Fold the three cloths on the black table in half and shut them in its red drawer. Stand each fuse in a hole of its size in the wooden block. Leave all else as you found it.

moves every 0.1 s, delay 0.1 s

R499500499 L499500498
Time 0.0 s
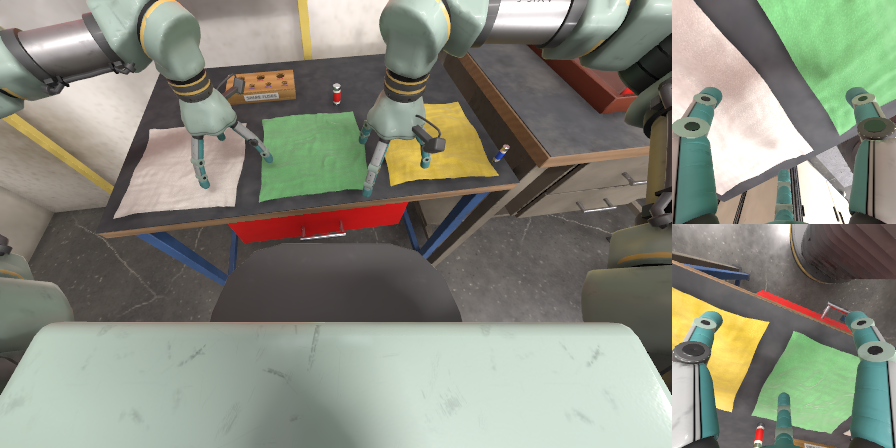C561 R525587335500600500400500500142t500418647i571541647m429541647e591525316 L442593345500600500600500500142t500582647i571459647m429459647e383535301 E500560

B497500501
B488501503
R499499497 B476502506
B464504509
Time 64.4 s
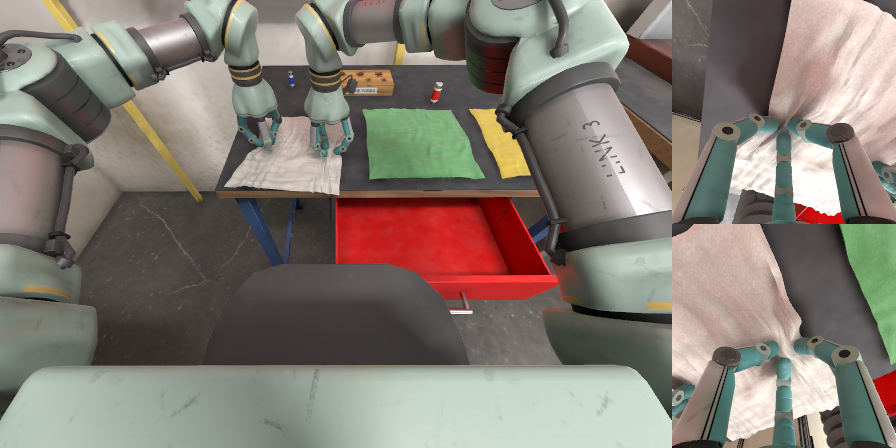C556 R494594368500600500538500407014t500486645i517510644m490506644e544520317 L455594374500600500561500580009t500512644i513493644m491495643e411536315 E500555

R499501498i497498499 L500502498t500499500
R499502498t500502500m502499500 L500503498m501501500
Ri498498500 Lt500499500i498501500
R499502497 L500504497
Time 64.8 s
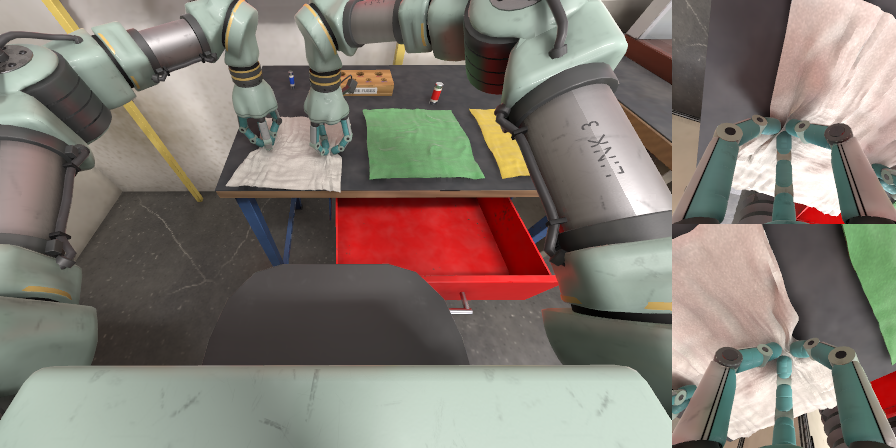C556 R494594368500600500538500407008t500488644i514508643m493505643e544520317 L456594374500600500561500580005t500511644i511494643m493496643e411536315 E500555

Rt500502499m502498499 L500504497t500499500m501501500
Ri497498499
R498503497m502498499 L501503498
Lm501500500
Rt500502500 L501503497t500500501i499501500
R499502497 L501503497t500501501i500500501m499499501
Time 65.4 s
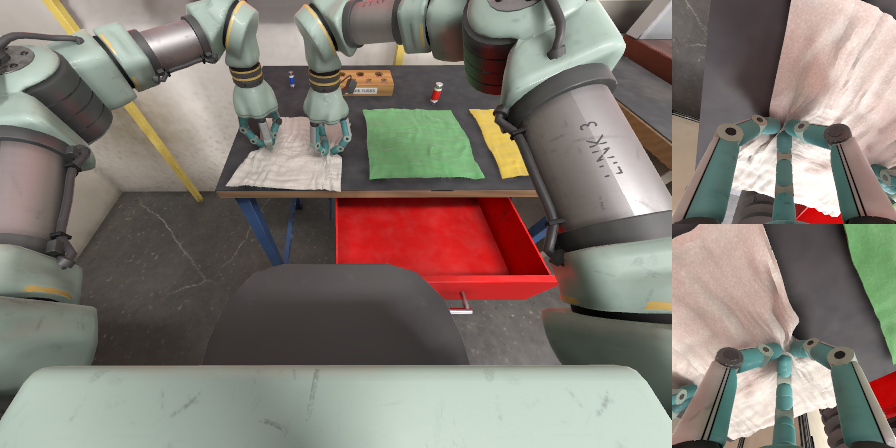C556 R494594368500600500538500407007t500489644i514508644m494504643e544520317 L456594374500600500561500580004t500510644i511493644m493496643e411537315 E500555

R499502497 Li501500501m498499501
Rt500502499 L501503497t500502501
R499502497t500501500i499499500m501499500 Li502499501m498498501
Ri500500501m500500501 Lt500503502m498498502
R499502497t500499501i501500501m499500501 L501502497m498498502
Li502499502m497499502
Ri501501501m499501501
Rt500499501i502501501m498501501
Lm498499501
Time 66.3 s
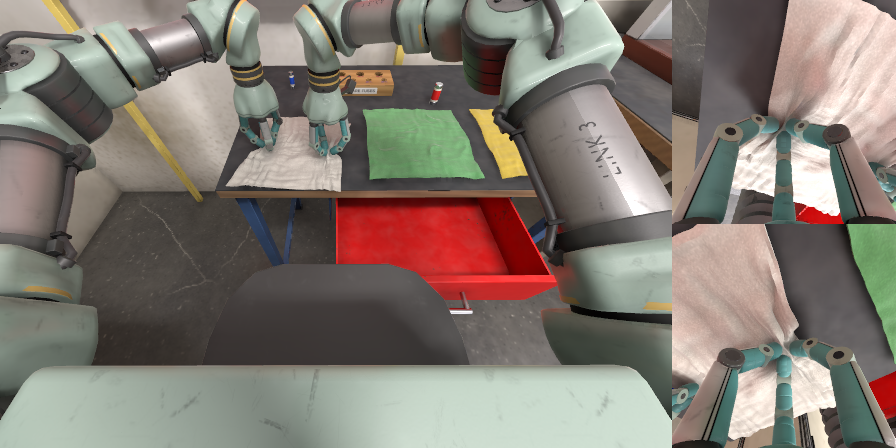C556 R493594368500600500538500407008t500489645i514508645m492504644e544520317 L456594374500600500561500580008t500511645i513492645m491495645e412536315 E500555

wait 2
Rt500502499i498499499m504498498 Lt500498500i497502499m503502499
Rt500507497i492495496m510494495 Lt500493497i491505495m509505495
Rt500512494i485492492m516491490 L500502498t500488494i484509491m515509490
Rt500512494i486492492m515491490 Lt500488493i484509490m515509490
Rm515491490 Lt500490495m513506492
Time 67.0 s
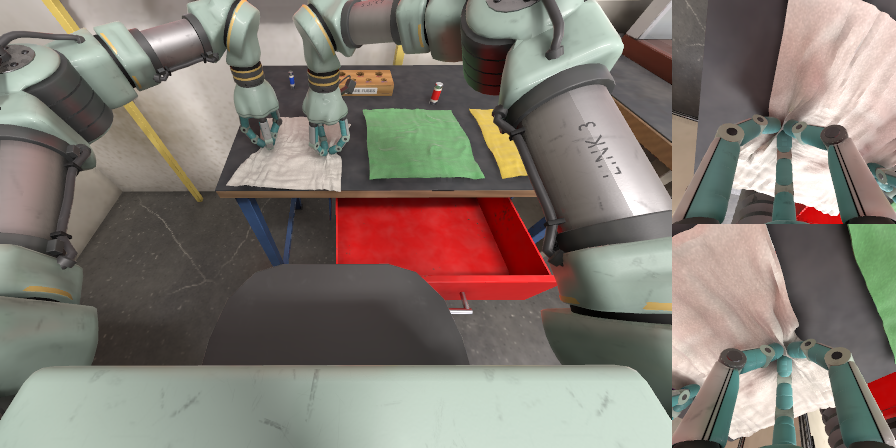C556 R493594368500600500538500407003t500491645i510506643m493504644e544520317 L456594374500600500561500580001t500507644i511494644m495498643e412536315 E500555

R501502497t500510494
R501501497 L499502498
hold
Lt500490494m513507492
Li484509491
R500502498
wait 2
Ri488494494
hold
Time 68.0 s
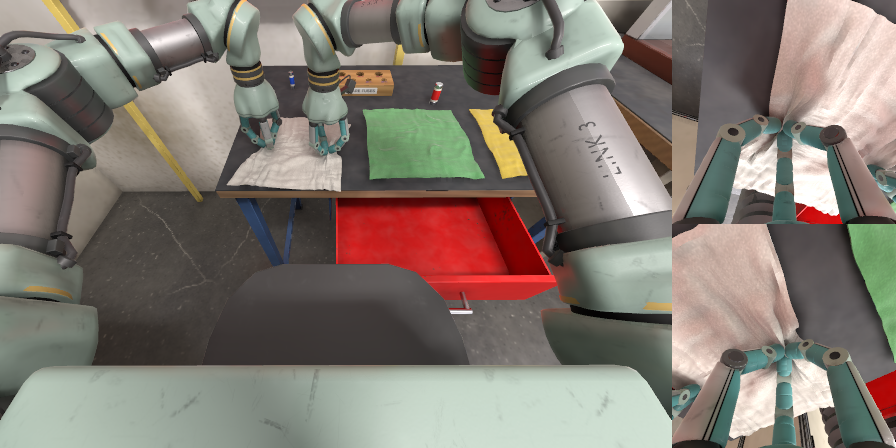C556 R493594368500600500538500407001t500492644i509504643m494504644e544520317 L456594374500600500561500579001t500507644i511494645m495498644e412536315 E500555

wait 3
R500500497 L500501497
R500498497 L500499497
R500496497 L500497498
R500494497 L499495498
R500492497 L499492498
R500490497 L499490497m513507491
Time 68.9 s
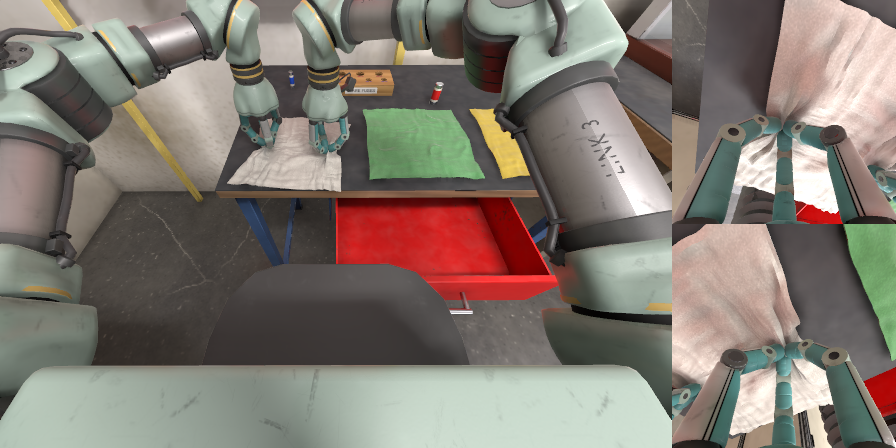C556 R493592368500600500538500407000t500492644i509504643m494503644e544519317 L456593373500600500561500579001t500507644i511494645m495498644e412536315 E500555

R500489497 L499488497
R500488497 L499488498
R500487497 L499487498
R500487497 L499487498
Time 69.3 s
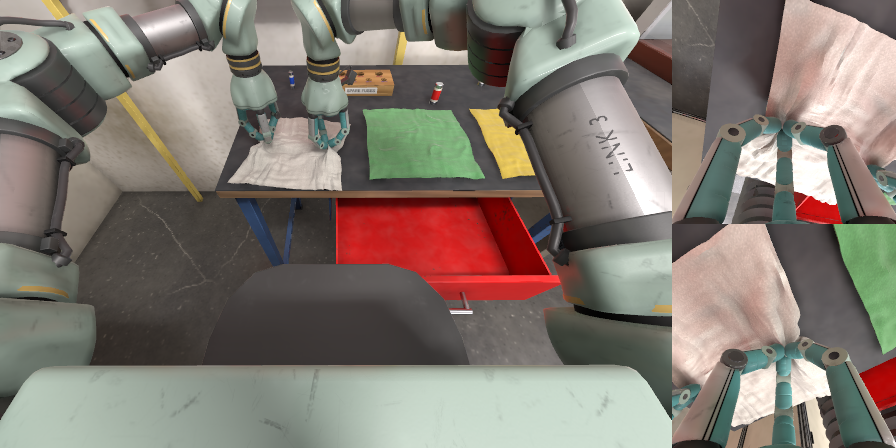C556 R493589368500600500538500407000t500492644i509504643m494503644e544517316 L456589374500600500561500579001t500507644i511494645m495498644e412533315 E500555

R500487497 L500487497
R500488497 L500488497
R500490497 L500490497
R500493497 L499492498
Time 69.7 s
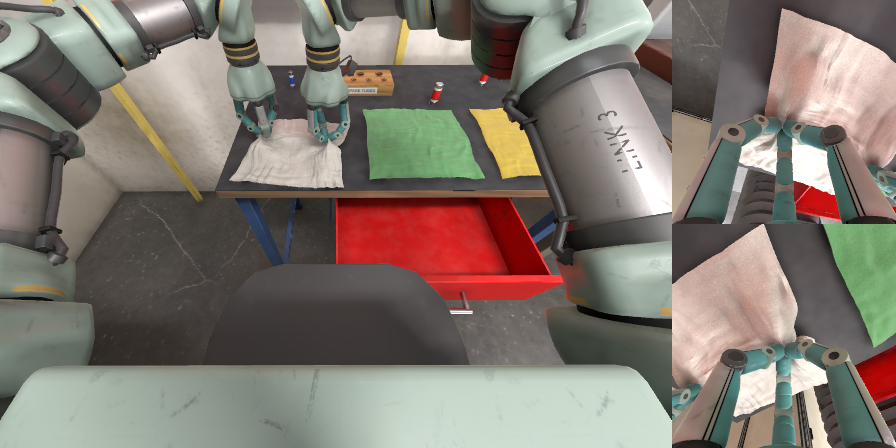C556 R493584368500600500538500407000t500492644i509504643m494503644e543515315 L456585373500600500561500579001t500507644i511494645m495498644e413531314 E500555

R500496497
hold
hold
hold
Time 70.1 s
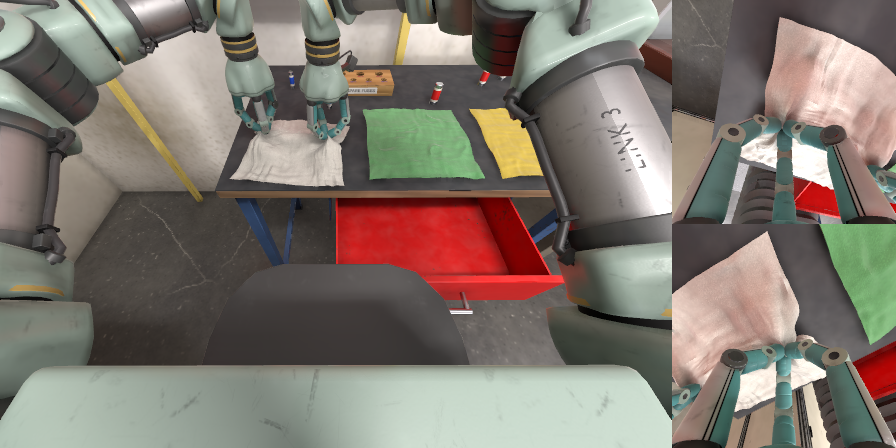C556 R493583368500600500538500407000t500492644i509504643m494503644e543514315 L456583374500600500561500579001t500507644i511494645m495498644e413529314 E500555

R500498497 L499497497
R501494497 L499493497
R501488497500499500500 L498487497
R502483498 L498483497500499500500
R502479498501498500500 L497478496
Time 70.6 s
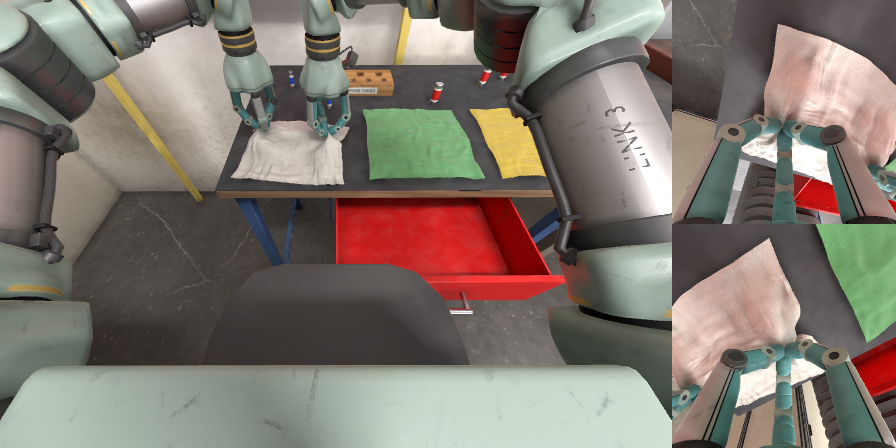C556 R494580368500600500538500408000t500492644i509504643m494503644e543513314 L456580373500600500561500579001t500507644i511494645m495498644e413528314 E500555

R502477497 L497476495
R503475497500498499500 L497474495500499500500
R503474497 L498473494500499500500
R503474496500498499500 L498473494500498500500
